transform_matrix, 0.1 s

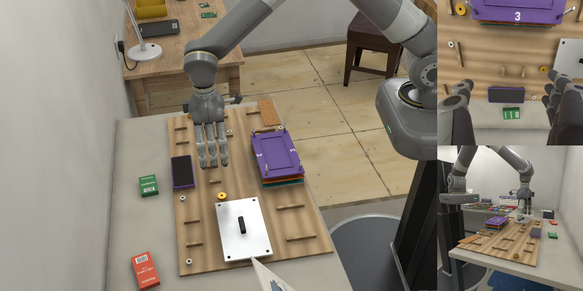R 657 30 135, -1 1 -100, -14 99 1, 150, tips 0 -89 176, 30 85 178, 0 85 178, -30 84 178. Base. Camera 560 1025 966, 6 -76 -65, -100 -2 -7
matrix: -0.990 -0.142 -0.008 0.657 -0.142 0.990 0.011 0.030 0.007 0.012 -1.000 0.135; gripper: 0.150; thumb: 0.000 -0.089 0.176; index: 0.030 0.085 0.178; middle: 0.000 0.085 0.178; ring: -0.030 0.084 0.178
base: 0.000 0.000 0.000

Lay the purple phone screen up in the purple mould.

matrix: -0.990 -0.142 0.003 0.704 -0.142 0.990 0.010 0.033 -0.004 0.009 -1.000 0.118; gripper: 0.147; thumb: 0.000 -0.086 0.177; index: 0.030 0.083 0.179; middle: 0.000 0.083 0.179
